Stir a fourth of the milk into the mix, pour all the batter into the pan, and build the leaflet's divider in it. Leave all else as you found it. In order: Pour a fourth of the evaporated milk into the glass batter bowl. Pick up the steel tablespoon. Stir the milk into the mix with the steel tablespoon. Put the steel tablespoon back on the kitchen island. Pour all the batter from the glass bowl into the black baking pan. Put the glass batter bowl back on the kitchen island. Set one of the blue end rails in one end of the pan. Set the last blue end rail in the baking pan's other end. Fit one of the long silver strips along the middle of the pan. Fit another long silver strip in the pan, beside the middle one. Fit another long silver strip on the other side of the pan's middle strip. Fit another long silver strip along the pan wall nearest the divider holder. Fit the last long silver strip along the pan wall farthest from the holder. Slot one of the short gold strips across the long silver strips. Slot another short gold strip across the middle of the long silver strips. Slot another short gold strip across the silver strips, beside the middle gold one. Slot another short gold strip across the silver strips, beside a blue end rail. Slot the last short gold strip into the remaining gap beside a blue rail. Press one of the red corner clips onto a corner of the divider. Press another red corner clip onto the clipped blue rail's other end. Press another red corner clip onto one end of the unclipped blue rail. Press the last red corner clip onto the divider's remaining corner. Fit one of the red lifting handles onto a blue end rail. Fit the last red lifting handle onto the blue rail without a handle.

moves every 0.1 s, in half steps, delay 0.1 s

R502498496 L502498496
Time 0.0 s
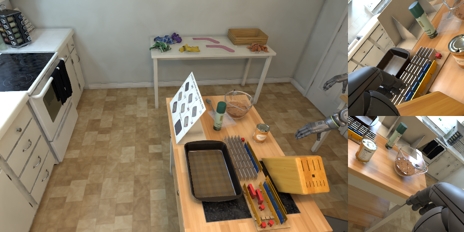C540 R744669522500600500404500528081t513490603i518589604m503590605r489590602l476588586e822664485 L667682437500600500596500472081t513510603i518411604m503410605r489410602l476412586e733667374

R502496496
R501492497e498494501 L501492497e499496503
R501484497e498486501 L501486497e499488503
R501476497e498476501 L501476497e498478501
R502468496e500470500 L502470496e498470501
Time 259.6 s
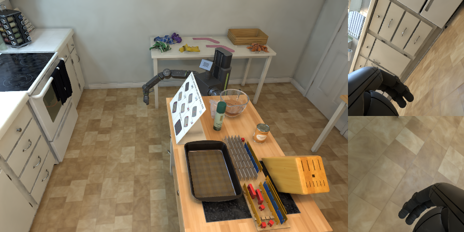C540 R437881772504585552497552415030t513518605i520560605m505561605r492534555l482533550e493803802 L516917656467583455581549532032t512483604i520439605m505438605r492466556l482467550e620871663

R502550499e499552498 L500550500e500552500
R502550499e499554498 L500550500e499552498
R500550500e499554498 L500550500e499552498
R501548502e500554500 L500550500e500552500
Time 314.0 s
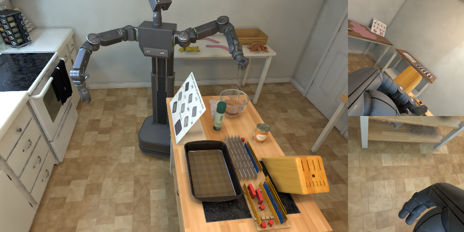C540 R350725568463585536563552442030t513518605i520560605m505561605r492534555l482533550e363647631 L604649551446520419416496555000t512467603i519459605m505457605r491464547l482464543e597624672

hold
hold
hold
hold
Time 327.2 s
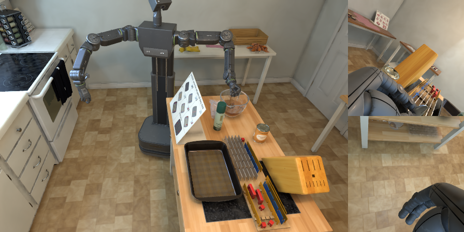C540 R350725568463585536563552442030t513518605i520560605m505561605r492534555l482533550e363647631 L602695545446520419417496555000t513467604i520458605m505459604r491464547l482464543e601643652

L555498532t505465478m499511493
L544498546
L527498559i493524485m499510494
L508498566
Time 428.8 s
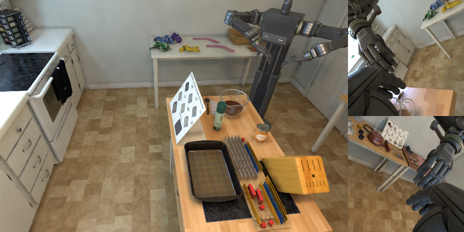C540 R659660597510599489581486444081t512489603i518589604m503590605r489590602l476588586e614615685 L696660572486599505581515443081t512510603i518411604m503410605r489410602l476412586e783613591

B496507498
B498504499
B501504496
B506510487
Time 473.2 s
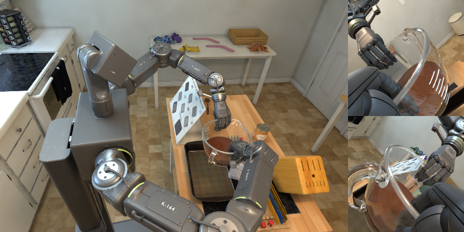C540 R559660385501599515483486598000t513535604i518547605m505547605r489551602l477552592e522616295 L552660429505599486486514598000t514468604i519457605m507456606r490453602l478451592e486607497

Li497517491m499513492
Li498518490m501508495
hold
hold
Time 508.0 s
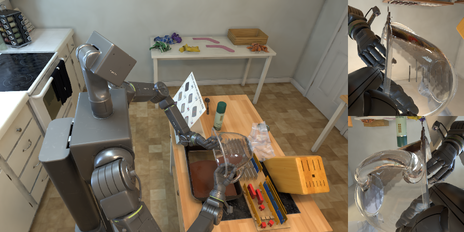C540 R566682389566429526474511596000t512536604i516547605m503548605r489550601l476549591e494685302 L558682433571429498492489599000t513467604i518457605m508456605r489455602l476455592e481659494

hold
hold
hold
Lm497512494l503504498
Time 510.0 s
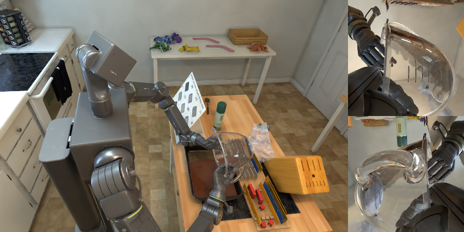C540 R566682389566429526474511596000t512536604i516547605m503548605r489549601l476549591e494685302 L558682433571429498492489599000t513467604i518457605m505456606r489455602l477455591e481659494

Lm497512494
hold
hold
Lt501465479m497513493
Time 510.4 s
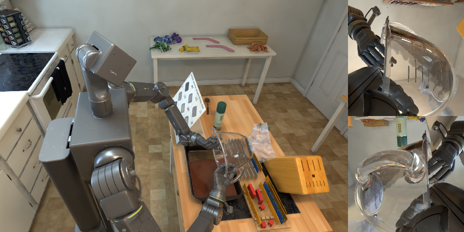C540 R566682389566429526474511596000t512536604i516547605m503548605r489549601l476549591e494685302 L558682433571429498492489599000t513468604i518457605m508456606r489455602l477455591e481659494

hold
hold
Lt502465479m501510494
hold
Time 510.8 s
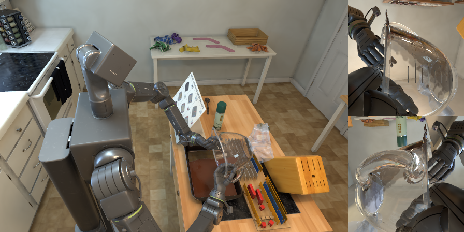C540 R566682389566429526474511596000t512536604i516547605m503548605r489549601l476549591e494685302 L558682433571429497492489599000t512468604i518457605m502456606r489455602l477455591e481659494

hold
hold
Lm499512493r502509495
hold
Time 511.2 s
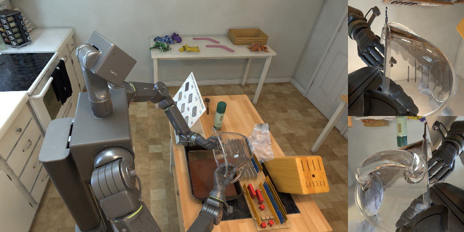C540 R566682389566429526474511596000t512536604i516547605m503548605r489549601l476549591e494685302 L558682433571429497492489599000t513468604i518457605m505456606r489455602l477455591e481659494

hold
Lm497514492r501508496
hold
hold
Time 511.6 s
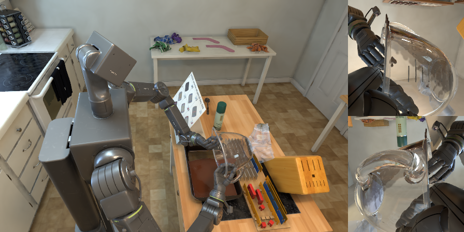C540 R566682389566429526474511596000t512536604i516547605m503548605r489549601l476549591e494685302 L558682433571429497492489599000t513468604i518457605m507456606r490455602l477455591e481659494

Lm500511494
Li498518490m501510494l501501500
hold
hold
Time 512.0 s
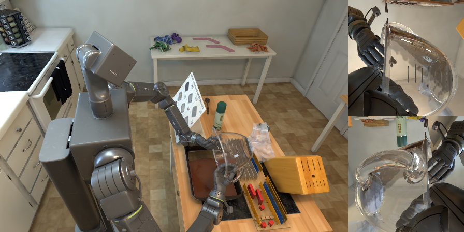C540 R566682389566429526474511596000t512536604i516547605m503548605r489549601l476549591e494685302 L558682433571429497492489599000t513468604i518457605m502456606r489455602l477455591e481659494

hold
Ri500481491r500497499
hold
hold
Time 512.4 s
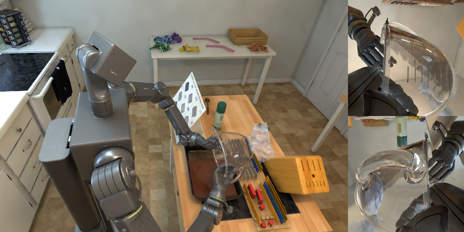C540 R566682389566429526474511596000t512536604i516547605m503548605r489549601l476549591e494685302 L558682433571429497492489599000t513468604i518457605m503456606r489455602l477455591e481659494

hold
Ri499482491
hold
hold
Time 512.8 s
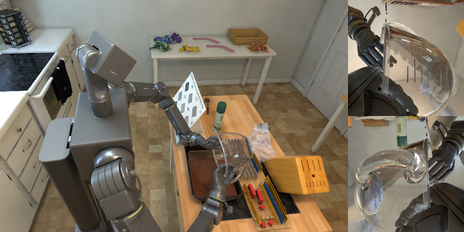C540 R566682389566429526474511596000t512536604i517547605m503548605r489549601l477548591e494685302 L558682433571429497492489599000t513468604i518457605m503456606r489455602l477455591e481659494

hold
hold
Ll499501499
hold
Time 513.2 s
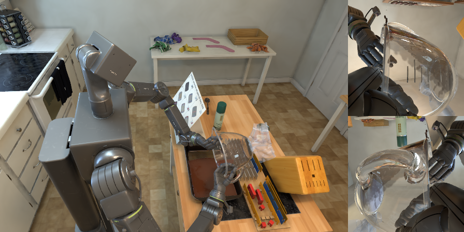C540 R566682389566429526474511596000t512536604i517547605m503548605r489549601l477548591e494685302 L558682433571429497492489599000t513468604i518457605m503456606r489455602l477455591e481659494

hold
hold
hold
hold
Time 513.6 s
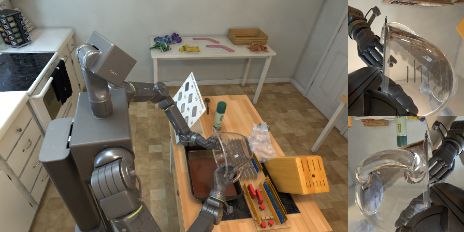C540 R566682389566429526474511596000t512536604i517547605m503548605r489549601l477548591e494685302 L558682433571429497492489599000t513468604i518457605m503456606r489455602l476455591e481659494

hold
hold
hold
hold
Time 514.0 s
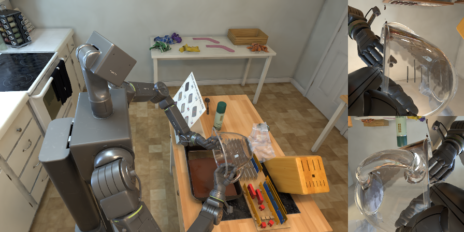C540 R566682389566429526474511596000t512536604i517547605m503548605r489549601l477548591e494685302 L558682433571429497492489599000t513468604i518457605m503456606r489455602l476455591e481659494

hold
hold
hold
Ll501501500
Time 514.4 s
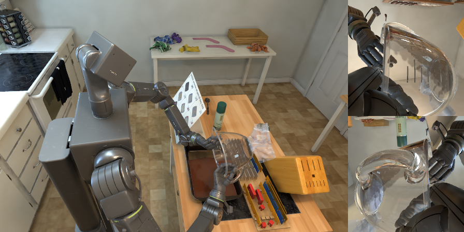C540 R566682389566429526474511596000t512536604i517547605m503548605r489549601l477548591e494685302 L558682433571429497492489599000t513468604i518457605m503456606r489455602l476455591e481659494

hold
hold
hold
hold
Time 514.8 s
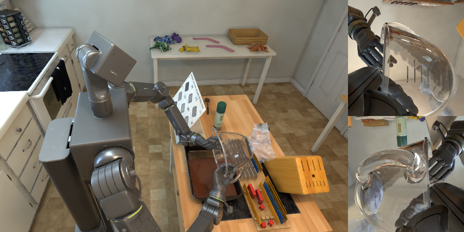C540 R566682389566429526474511596000t512536604i517547605m503548605r489549601l477548591e494685302 L558682433571429497492489599000t513468604i518457605m503456606r489455602l477455591e481659494

hold
hold
hold
hold
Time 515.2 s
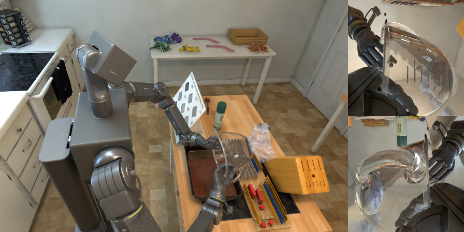C540 R566682389566429526474511596000t512536604i517547605m503548605r489549601l477548591e494685302 L558682433571429497492489599000t513468604i518457605m503456606r489455602l477455591e481659494

hold
hold
hold
hold
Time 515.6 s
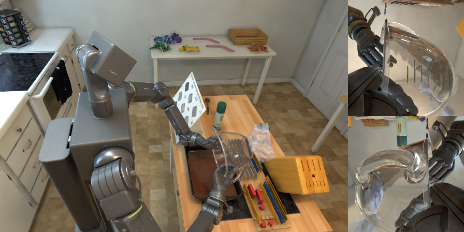C540 R566682389566429526474511596000t512536604i517547605m503548605r489549601l477548591e494685302 L558682433571429497492489599000t513468604i518457605m503456606r489455602l477455591e481659494

hold
hold
hold
hold
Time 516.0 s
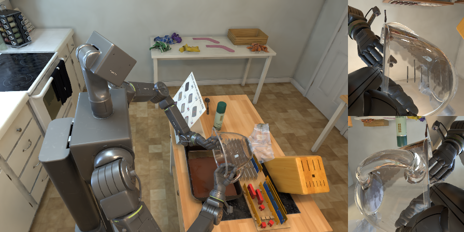C540 R566682389566429526474511596000t512536604i517547605m503548605r489549601l477548591e494685302 L558682433571429497492489599000t513468604i518457605m503456606r489455602l477455591e481659494

hold
hold
hold
hold
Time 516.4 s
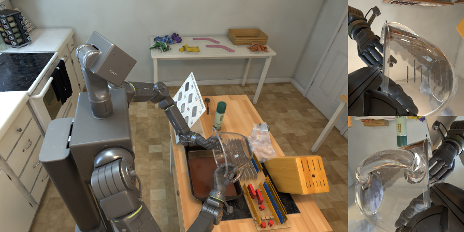C540 R566682389566429526474511596000t512536604i517547605m503548605r489549601l477548591e494685302 L558682433571429497492489599000t513468604i518457605m503456606r489455602l477455591e481659494

hold
hold
hold
hold
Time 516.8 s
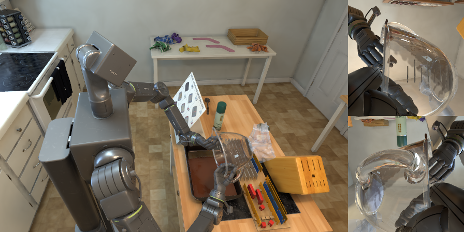C540 R566682389566429526474511596000t512536604i517547605m503548605r489549601l477548591e494685302 L558682433571429497492489599000t513468604i518457605m503456606r489455602l477455591e481659494

hold
hold
hold
hold
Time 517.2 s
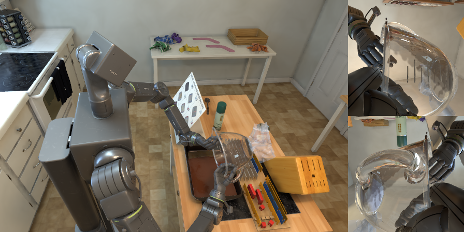C540 R566682389566429526474511596000t512536604i517547605m503548605r489549601l477548591e494685302 L558682433571429497492489599000t513468604i518457605m503456606r489455602l477455591e481659494

hold
hold
hold
hold
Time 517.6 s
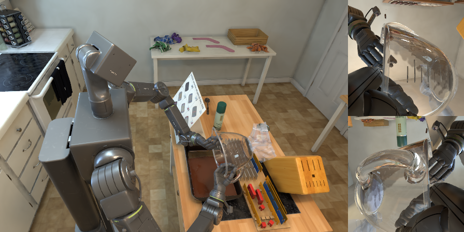C540 R566682389566429526474511596000t512536604i517547605m503548605r489549601l477548591e494685302 L558682433571429497492489599000t513468604i518457605m503456606r489455602l477455591e481659494

hold
hold
hold
hold
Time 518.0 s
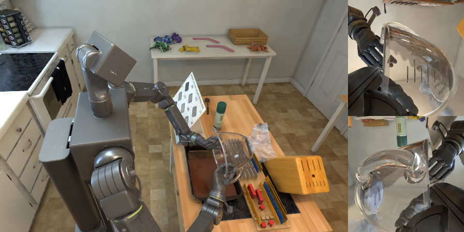C540 R566682389566429526474511596000t512536604i517547605m503548605r489549601l477548591e494685302 L558682433571429497492489599000t513468604i518457605m503456606r489455602l477455591e481659494

hold
hold
hold
hold
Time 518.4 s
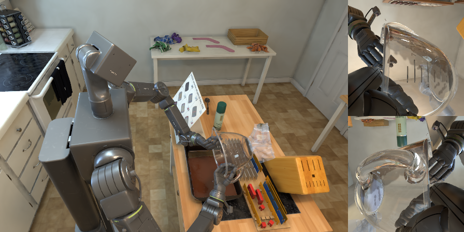C540 R566682389566429526474511596000t512536604i517547605m503548605r489549601l477548591e494685302 L558682433571429497492489599000t513468604i518457605m503456606r489455602l477455591e481659494

hold
hold
hold
hold
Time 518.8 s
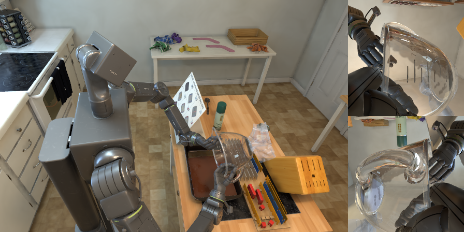C540 R566682389566429526474511596000t512536604i517547605m503548605r489549601l477548591e494685302 L558682433571429497492489599000t513468604i518457605m503456606r489455602l477455591e481659494

Rt500534478i499483492l500497499
hold
hold
hold
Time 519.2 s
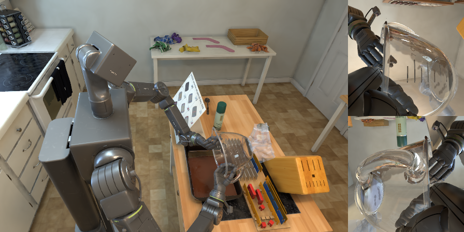C540 R566682389566429526474511596000t512536604i517547605m503548605r489549601l476548591e494685302 L558682433571429497492489599000t513468604i518457605m503456606r489455602l477455591e481659494

hold
hold
hold
hold
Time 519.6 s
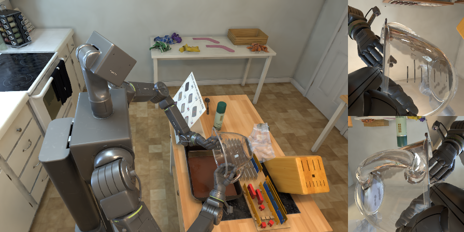C540 R566682389566429526474511596000t512536604i517547605m503548605r489549601l476548591e494685302 L558682433571429497492489599000t513468604i518457605m503456606r489455602l477455591e481659494

hold
hold
Lt503465478r502509495l499500500
hold
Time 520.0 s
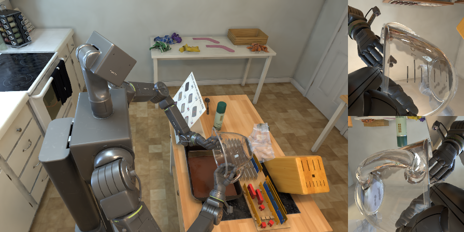C540 R566682389566429526474511596000t512536604i517547605m503548605r489549601l476548591e494685302 L558682433571429497492489599000t513468604i518457605m503456606r489455602l477455591e481659494

hold
hold
hold
Lm501511494r500508495l501501500
